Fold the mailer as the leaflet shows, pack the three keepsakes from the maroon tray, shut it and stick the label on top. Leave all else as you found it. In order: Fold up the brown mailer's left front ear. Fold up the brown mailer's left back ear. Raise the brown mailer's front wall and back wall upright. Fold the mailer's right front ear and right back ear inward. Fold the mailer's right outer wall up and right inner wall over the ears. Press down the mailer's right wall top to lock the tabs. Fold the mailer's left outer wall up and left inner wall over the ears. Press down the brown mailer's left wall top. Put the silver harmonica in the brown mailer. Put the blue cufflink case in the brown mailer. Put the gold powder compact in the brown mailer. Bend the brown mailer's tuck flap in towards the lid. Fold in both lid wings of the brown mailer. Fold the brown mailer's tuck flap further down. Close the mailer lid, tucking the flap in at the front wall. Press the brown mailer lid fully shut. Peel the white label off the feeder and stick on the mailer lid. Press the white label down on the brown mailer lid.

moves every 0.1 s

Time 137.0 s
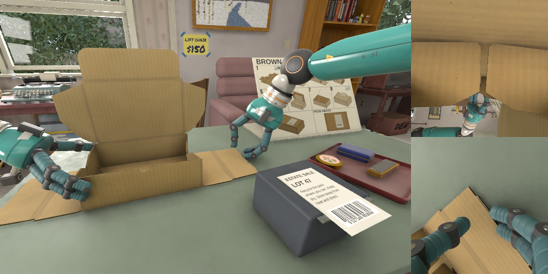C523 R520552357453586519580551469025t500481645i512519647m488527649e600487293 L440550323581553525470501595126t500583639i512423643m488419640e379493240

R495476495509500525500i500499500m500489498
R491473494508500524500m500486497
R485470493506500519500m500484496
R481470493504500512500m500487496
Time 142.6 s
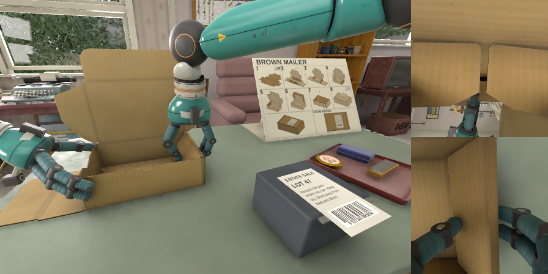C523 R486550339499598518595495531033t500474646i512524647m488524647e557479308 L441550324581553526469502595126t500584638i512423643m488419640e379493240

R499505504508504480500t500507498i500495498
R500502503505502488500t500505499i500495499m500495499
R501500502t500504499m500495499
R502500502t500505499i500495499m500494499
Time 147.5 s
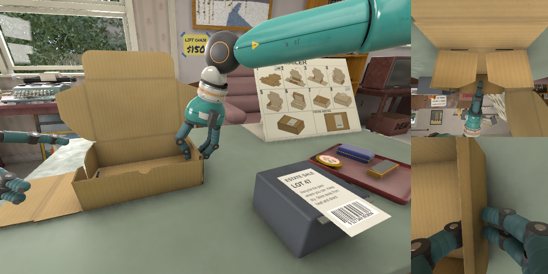C523 R488551341472595510591523535005t500488645i512509645m488510645e573483306 L422543317578556527471495595126t500587638i512417641m488417641e371486230

L494493492507505505500i500505503m500505503
L497493491509506506500t500496503i500505503m500505503
L499493491510506506500t500496503i500505503m500506503
L500493490510507507500t500495503i500505503m500505503
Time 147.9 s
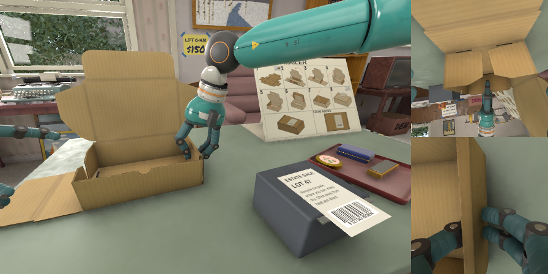C523 R488551341472595510591523535005t500488645i512509645m488510645e573483306 L420540313576559529480480596126t500582642i512423645m488423645e368483225

L500493490511507507500t500494503i500505502m500505502
L500493491511507507500i500505501m500504501
L501493491511507506500t500495501i500505500m500505500
L501492491511507507500t500496501i500504500m500504500
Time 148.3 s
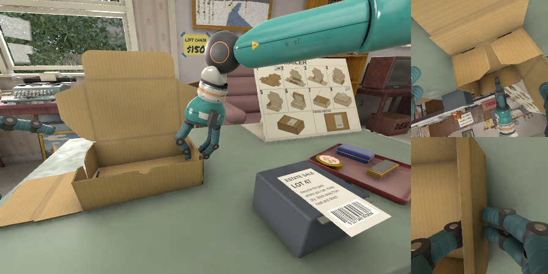C523 R488551341472595510591523535005t500488645i512509645m488510645e573483306 L420537308572562531493462592126t500575645i512429647m488429647e365479219

L503493492511508507500t500496501i500505500m500504500
Rt500514493i500495498m500494498 L505494495511508506500t500495500m500504500
L507495498510507506500i500504500m500504500
L510495500510507506500t500496500i500503500m500504500
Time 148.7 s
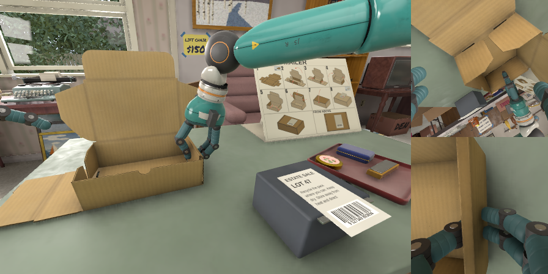C523 R488551341472595510591523535005t500488645i512509645m488510645e573483306 L422534306570564533506449586119t500570646i512434647m488434647e364477216

L512495502511508507500t500496500i500504500m500504500
L513496503511508507500t500496500i500504500m500504500
L514496504511508506500t500495500i500504500m500504500
L515497505511508506500i500504500m500504500
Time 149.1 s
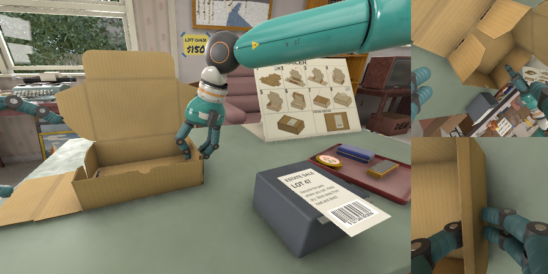C523 R488551341472595510591523535005t500488645i512509645m488510645e573483306 L428532307567565536523435573107t500564646i512440647m488440647e364476217

L515497505511508506500t500492500i500504500m500504500
L515497505510508506500t500497500i500504500m500504500
L516496505510508506500t500492500i500504500m500504500e502497508
L517497505510507506500t500498500i500504500m500504500
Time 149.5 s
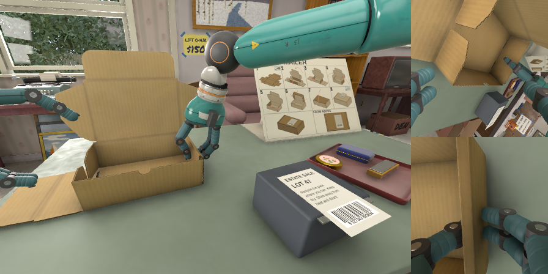C523 R488551341472595510591523535005t500488645i512509645m488510645e573483306 L435530309566565539538428558096t500557646i512444647m488444647e365476220

R502504500 L517497505509507506500t500493500i500504500m500504500
L517497506509507506500t500499500i500504500m500504500
L519497506509508506500t500493500i500505500m500504500
L519497506509508506500t500498500i500505500m500505500
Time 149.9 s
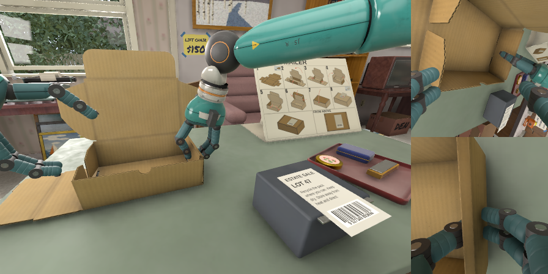C523 R488551341472595510591523535005t500488645i512509645m488510645e573483306 L443529311564565541551424542086t500552646i512449647m488449647e367476225

L518497506509507507500t500492500i500505500m500505500
L518497506509507506500t500499500i500505500m500505500
L519497506509507506500t500492500i500505500m500505500
L519497505508507506500i500505500m500505500
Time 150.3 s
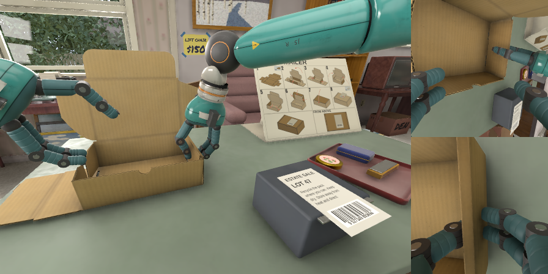C523 R488551341472595510591523535005t500488645i512509645m488510645e573483306 L451527314562565543562425525075t500547646i512455647m488455647e369477230

L519497505508507506500t500492500i500505500m500505500
L518497506509507506500t500500499i500505500m500505500
L518498506508507506500t500496500i500505500m500505500
Rm500495499 L519498506507506505500t500496500i500505500m500505500
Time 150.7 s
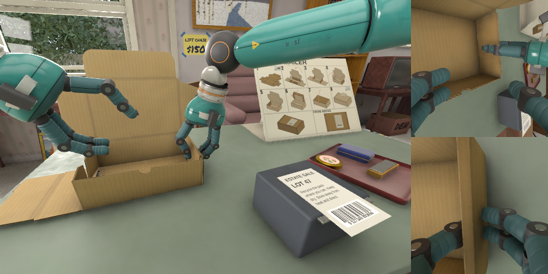C523 R488551341472595510591523535005t500488645i512509645m488510645e573483306 L459526316561566545570429508064t500541646i512461647m488460647e373478236

L518499506506505503500t500495500i500505500m500505500
L518500506504503502500t500495500i500505500m500505500e509501514
L519500506502502501500t500495500i500505500m500505500
L519501506501501500500t500495500i500505500m500505500
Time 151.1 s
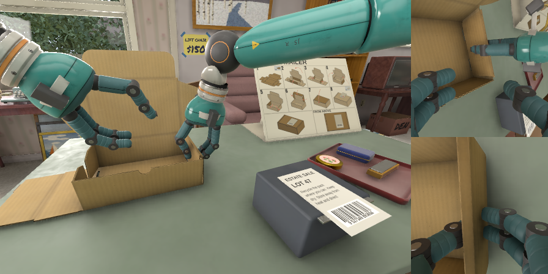C523 R488550341472595510591523535005t500488644i512509645m488510645e573483306 L468526319561565545573432499051t500535646i512466647m488466647e377479243

L518502506t500495500i500505500m500505500
L518501506501500499500t500495500i500505500m500505500
L519501507t500495500i500505500m500505500
L519502507t500495500i500505500m500505500
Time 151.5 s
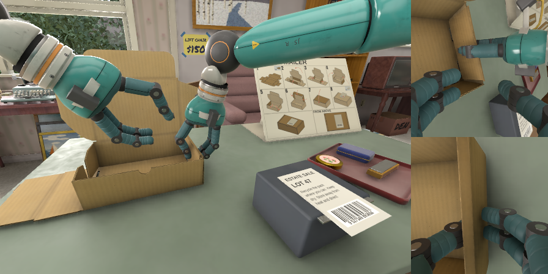C523 R488550341472595510591523535005t500488644i512509645m488510645e573483306 L475526321562564546572431498041t500529646i512471647m488471647e381482248

L518502506500501499500t500499500i500501500m500501500
L516502505t500495499i500504499m500504499
L514501505t500498500i500503500m500503500
L512501504t500495499i500504499m500504499
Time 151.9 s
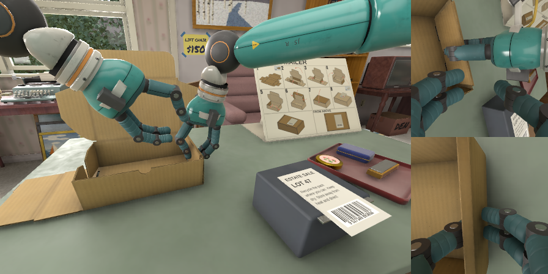C523 R488550341472595510591523535005t500488644i512509645m488510645e573483306 L483527324563563545572430498031t500524645i512476646m488476646e386484253

L510502503t500498500i500502500m500502500
L507503503501500499500t500498500
L505504502t500494498i500504499m500504499
L504506502t500496500i500504500m500504500
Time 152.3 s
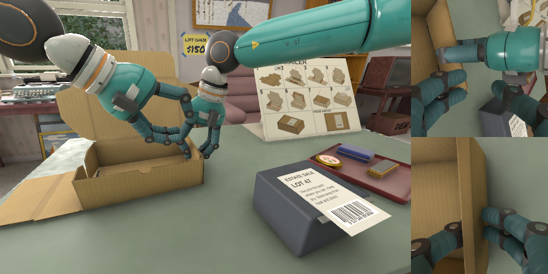C523 R488550341472595510591523535005t500488644i512509645m488510645e573483306 L487528325563562546571430497025t500521645i512479646m488478646e389486255

L505507503t500497501
L506507503500500499500t500498501i500503501m500503501e505502503
L505507503t500496501i500504501m500504501
L505506503t500496500i500504500m500504500
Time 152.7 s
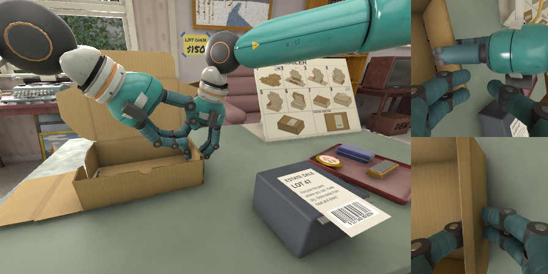C523 R488551341472595510591523535005t500488644i512509645m488510646e573483305 L489531326564562546571429497018t500517645i512482647m488482647e391488256

L506508502500501499500t500495500i500505500m500505500
L506507503t500495500i500506500m500506500
L505507503t500495500i500505500m500505500
L505507503t500495500i500506500m500506500
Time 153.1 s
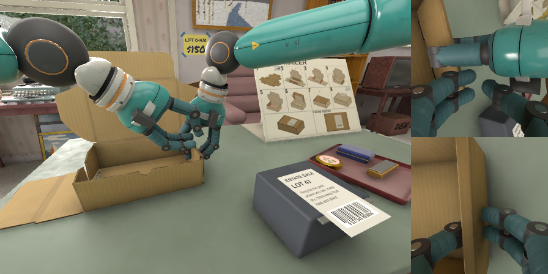C523 R488551341472595510591523535005t500488644i512509645m488510646e573483305 L491534327565561545570429496005t500510646i512489647m488489647e393490257

L505506503t500495500i500506500m500506500
L505505502500500499500t500496500i500506500m500506500
L503503501t500496499i500503499m500503499
L501502501t500491496i500507497m500507497
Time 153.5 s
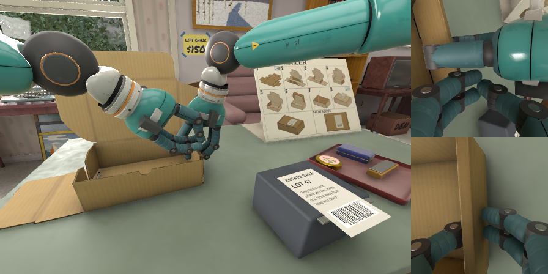C523 R488551341472595510591523535005t500488644i512509645m488510646e573483306 L493536328565561545569428496000t500506646i512495647m488494647e395492258

Rt500514493i500496499m500494498 Lt500489495i500508496m500508496
Lt500489494i500509496m500509496
Lt500496499i500503499m500503499
Lt500499500i500501500m500501500
Lt500499500
L501498500t500500499m500501500
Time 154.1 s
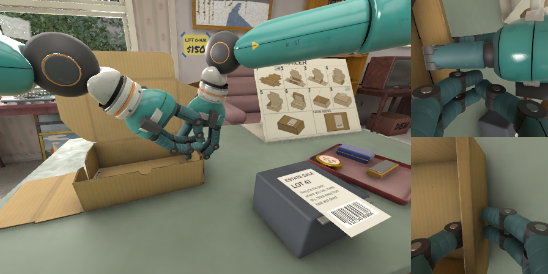C523 R488551341472595511591523535005t500488644i512509645m488510646e573483305 L493537328565560545569428496000t500504645i512495647m488495647e395492258

hold
L500499500
Lt500498499i500502499m500502499
Lt500497499
Li500502499
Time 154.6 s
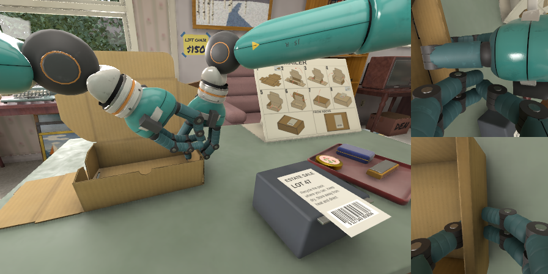C523 R488551341472595511591523535005t500488644i512510645m488510646e573483305 L494536328565560545569428496000t500504645i512496646m488496646e395492258

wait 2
L503504501
L505507502
L503509501
L500509500
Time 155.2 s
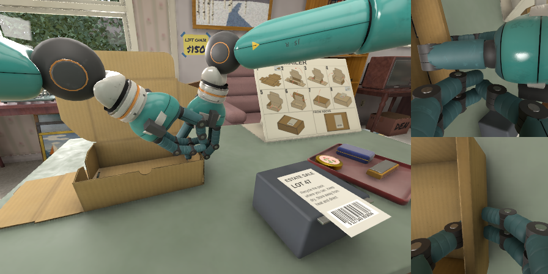C523 R488551341472595511591523535005t500488644i512510645m488510645e573483305 L495538329565561545569428496000t500504645i512496646m488496646e396493258

L499509499
L498510499
L497512498
L496514498t500497499
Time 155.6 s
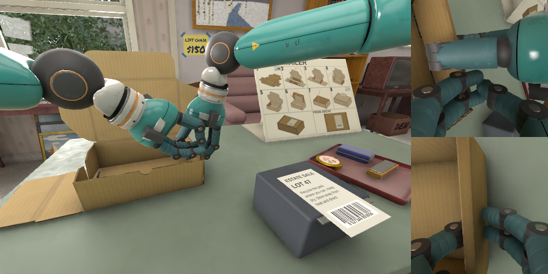C523 R488551341472595511591523535005t500488644i512510645m488510646e573483306 L494540329566560546569427495000t500506645i512496646m488501644e396495257

L496516497t500497499m500496502
L496518496m500493503
L495519496
L495520496t500496498
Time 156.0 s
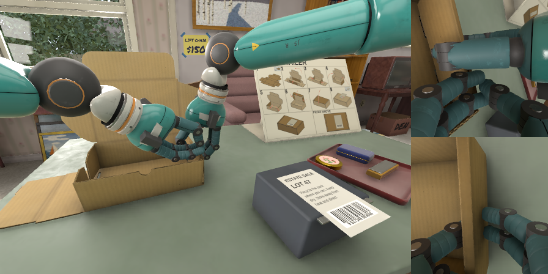C523 R488551341472595511591523535005t500488644i512510645m488510645e573483306 L493542329567559546568427495000t500508646i512498645m488507641e395496257

Lm500489505
hold
Lm500487505
Lt500495498i500498501
Rt500518490i500493498m500491497 L498515496
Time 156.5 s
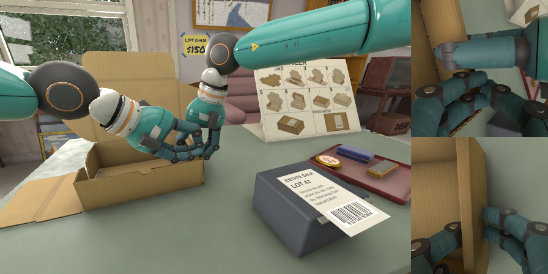C523 R488551341472595511591523535005t500488644i512510645m488510645e572483306 L493543329567558546568427495000t500509646i512500644m488508640e395496256

Rt500526484i500485494m500483493 L501508497t500496498m500486506
Rt500529481i500483492m500481491 L504500499
Rt500529481i500482492m500480491 L505491500t500497499
Rt500529481 L503482500e499487504
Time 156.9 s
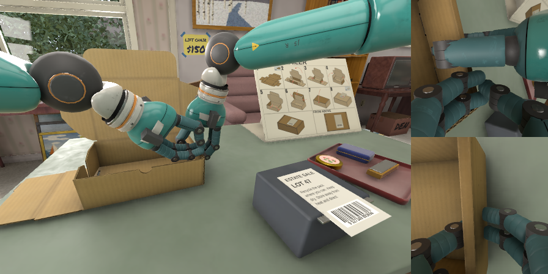C523 R488551341472595510591523535004t500489644i512509645m488510645e573483306 L494541328566561545569428497000t500507645i512498646m488501642e396495257

L495475499m500492503e492482501
L486476495
L477482491500501502500t500501500i500498500m500497501
R499502499500500499500 L470486488499501503500t500506501i500494501m500495501
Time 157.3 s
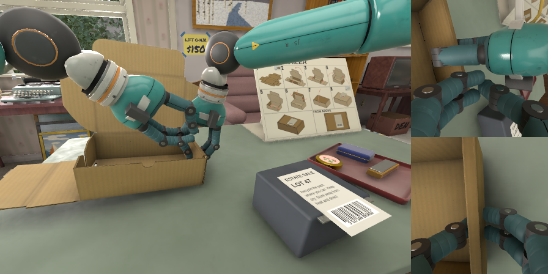C523 R488551341472596510591522535003t500489643i512510645m488510645e573483306 L488531326565561545570429496000t500507645i512497646m488494645e390487255

R498502499502501494500 L462489486497500504500t500510501i500490501m500492501
R497501498503502488500 L455491486496498505500t500507501i500492501m500494501
R496501498504503486500 L447493489494495505500t500506500i500492501m500494501e473476474
R497501499504503487500 L441496491493492504500i500494500m500495500e475477471
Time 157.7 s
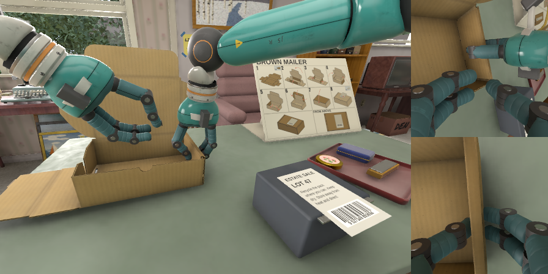C523 R488551341487598515594507533003t500490643i512510645m488510646e565481307 L468527320558568544575434503012t500516646i512488647m488486646e378478245

R503501499503503492500t500527483i500480491m500478490 L439499493492489504500t500503500i500495500e478481470
R509501499 L437503496491487504500t500503500i500496500m500496500e483484473
R512501499500502500500 L438507499490485504500m500498500
R513501499499503500500 L440510500489484504500t500501500
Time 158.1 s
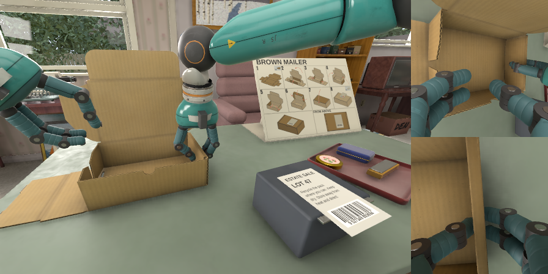C523 R491551340495598519595500530003t500490643i512510646m488511646e564480307 L440528318546577544576440526021t500520646i512483647m488482646e370471233

R514501499499503500500 L442517500487482504500
R513501499 L446523501486481504500t500499499
R512501499500502501500 L454528502485481504500
R510501499500502501500t500521488i500484493m500483492 L461531503486481503500t500499500
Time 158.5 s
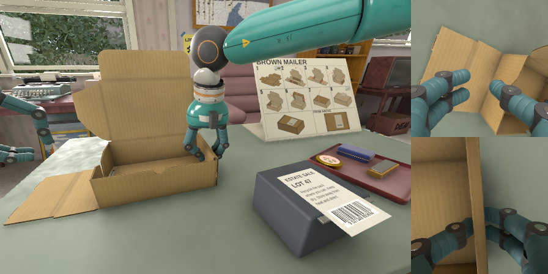C523 R496551340495598518596500527003t500490643i512510646m488511646e569479307 L418535319532586539569451554021t500520645i512482647m488482646e369470230

R506501500500501500500t500507497i500495498m500494498 L468530504487483503500
R501501499t500499500i500501500m500501500 L476526503489486503500
Rt500498500i500502500m500502500 L487515502494491502500
R499502498499500500500t500497500i500503500m500503500 L496505501498497501500
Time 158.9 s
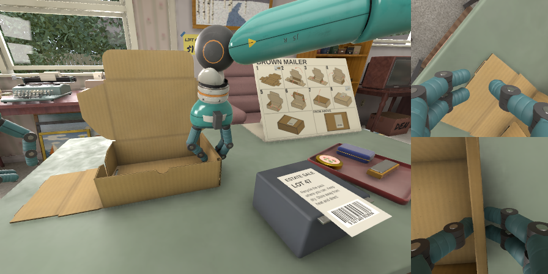C523 R498551340495598519597500526007t500488643i512512646m488512646e571479307 L405548320520594528554465577020t500519646i512482647m488482646e371474234

R498502498t500497500i500504500m500504500
R498501498t500485501i500514500m500514500
R498501499t500479501i500520500m500520500
R498501499t500483501
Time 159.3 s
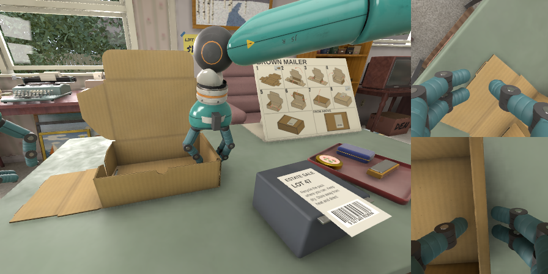C523 R497552339495598518597500526033t500474644i512524646m488525647e570479307 L405548320520594528554466577020t500519646i512482647m488482646e371474235

R498501498i500510500
R499501498499500500500t500496501 L500500500
R499501498
hold
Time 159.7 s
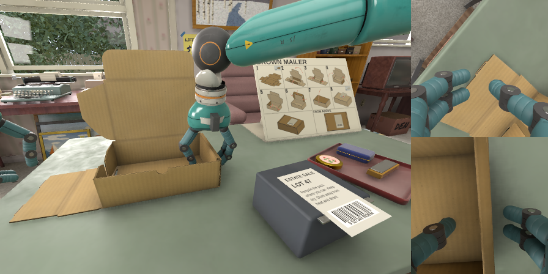C523 R496552338495598517597500526052t500465645i512534646m488534646e569480307 L405548320520594528554466577020t500519646i512482647m488482646e371474235

R498501498
R498501498 L500502500
R498502499500500499500 L500508500e501500502
R497503499500500498500 L500515500
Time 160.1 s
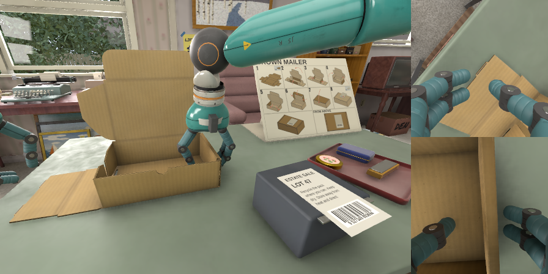C523 R496553337496598517597500526053t500464646i512534646m488534646e569480307 L405550320519594528554466577020t500519646i512482647m488482646e371474235

R496503499500501498500 L501518501
R496504499501501498500 L501519500
R497505499501500497500 L501514500
R497506499501500497500 L500510500
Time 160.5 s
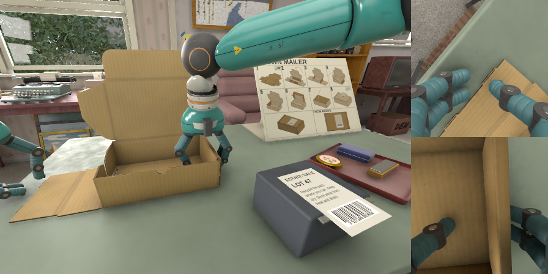C523 R494554337500598518597496525053t500464646i512534646m488534646e565481307 L406557320520594528554466577020t500519646i512482647m488482646e372477236

R497507500501501497500 L500505500
R498508500501501497500
R500506500
Lm500499501
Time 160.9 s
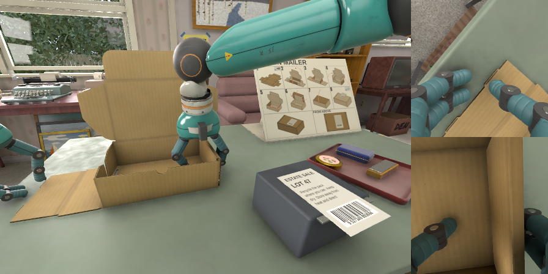C523 R493556337502598519597493524051t500466645i512534646m488534646e562482307 L405558320519594528554466577019t500519646i512483646m488483646e372478237

Li500498501
Rt500497501 Li500497501
L502502501m500498502
R502506500500500498500 L508502501i500496501m500497502
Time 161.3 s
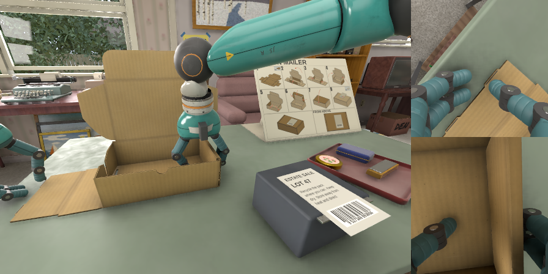C523 R493556337502598519597493524051t500466645i512534646m488534646e562482307 L406558320519594528554466577019t500519646i512483646m488484646e372478237

Rt500496501 L515502502500499500500
L516502503
L514501503501500499500i500497501m500496501
Rt500495501 L511499501505500495500
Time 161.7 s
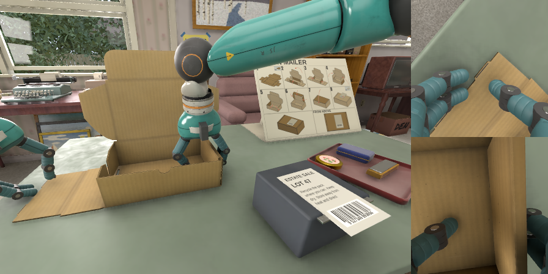C523 R493556337503598519597493524049t500468645i512534646m488535646e563481307 L411557321520593530554464577023t500519646i512480647m488479647e373478238

L507494499511500491500i500501500
Rt500492502 L505489497517501487500m500502501
R499505499t500491502 L504483497520501485500m500506500
Rt500490502 L506476498521500484500m500510498
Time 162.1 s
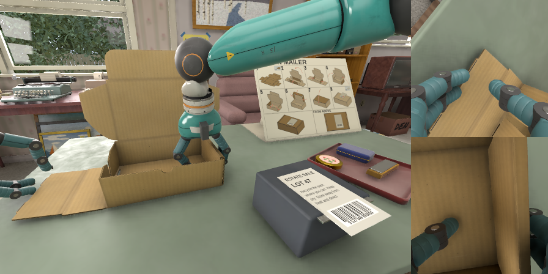C523 R494556338503598519597493524051t500468645i512536646m488537647e563481307 L411551320535579551545438564026t500519646i512481647m488472650e368478226

Rt500489502i500499500m500498500 L510472500521500485500i500501500m500513497
Rm500496500 L515469502517500488500m500515496
Rt500489502i500497501 L519469504511500491500m500513497
Rm500495500 L525470507503500496500m500510497
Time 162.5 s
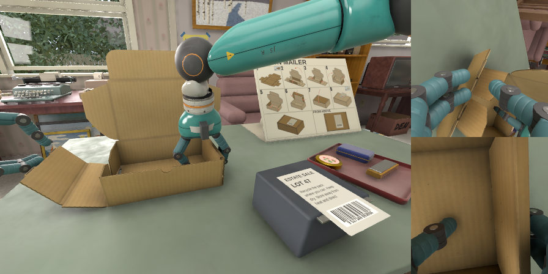C523 R494555338503598520597493524053t500466645i512536647m488536647e563481307 L417537321545561565535421550019t500519646i512482647m488485646e364478217

Rt500489502i500497501 L528473509498500500500
Ri500497500m500496500 L531477511496500503500m500502499e506486522
Ri500499499 L533482511495499503500m500499500
Rt500491501i500500499m500497499 L533487512494499503500m500498501
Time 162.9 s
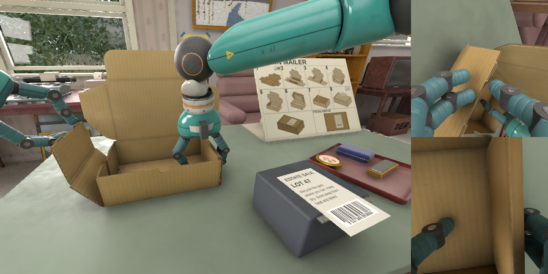C523 R493555338502598519597493524053t500463646i512533647m488534647e562481307 L429529324543566562538425554017t500519646i512482647m488488645e367472226

Rm500498499 L534492512494500504500m500497501
Ri500501500 L532497511493500505500m500497502
Rt500493500 L525501508492501506500m500497501
R500507498t500494500m500501500 L504502499497506505500m500496501
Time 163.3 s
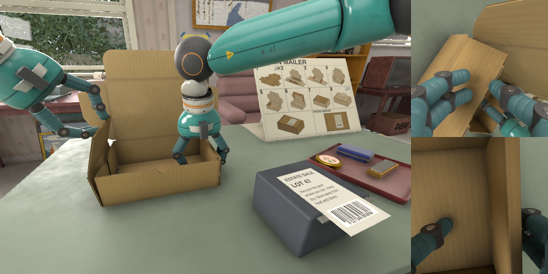C523 R493555337502598519597493524054t500462646i512534647m488532646e562481307 L443527328538576553545435561019t500519646i512482647m488485646e373473239

Rt500495500 L482503490503511504500
Rm500502501 L468506483506515503500
Rt500501500i500498500m500499500 L464508481507518503500t500498499i500501499m500500501
Rt500501500i500501500m500501500 L463510483507520502500m500501500e487508469
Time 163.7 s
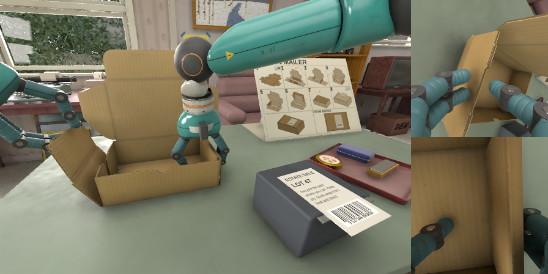C523 R493556337502598519597493524054t500463645i512534647m488533647e563481307 L432529322545574551559433546020t500519646i512482647m488482647e368472229

Rt500501501i500501500m500501500 L464514484505521501500t500499500i500501500e491521473
Rt500501501i500501500 L465519485504521501500e496527480
Rt500501501 L467523487504521501500
L472522490503519500500
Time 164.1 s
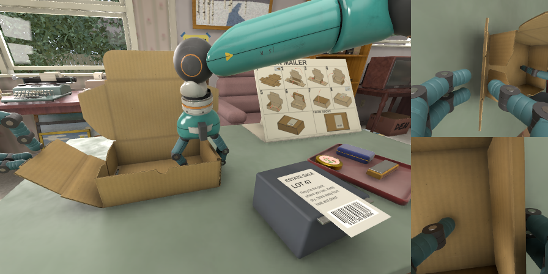C523 R493556337502598520597493524053t500464645i512534647m488534647e562482307 L417537315558571540570431520018t500518646i512483647m488483647e366482220

R502506499499500498500 L477522492502517499500
L485515496501512499500
hold
L499501500
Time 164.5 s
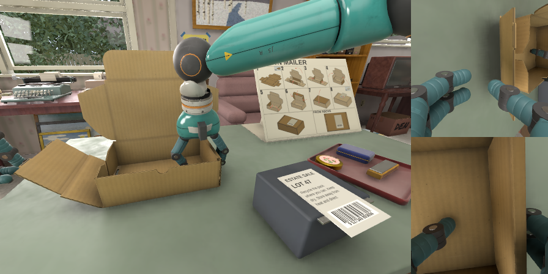C523 R493556337502598519597493524053t500464645i512534647m488535647e562482307 L410543313565569530571430507018t500518646i512483647m488483647e368488221

hold
hold
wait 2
L499501502
hold
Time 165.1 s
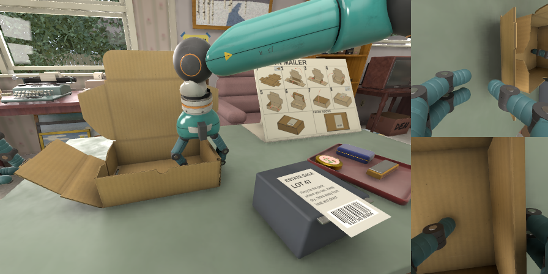C523 R493556337502598519597493524053t500464645i512534647m488535647e562482307 L410543312565570531571430507018t500518646i512483647m488483647e368488222

hold
L501501500
L504508501
L507515502t500503500i500497500m500497500
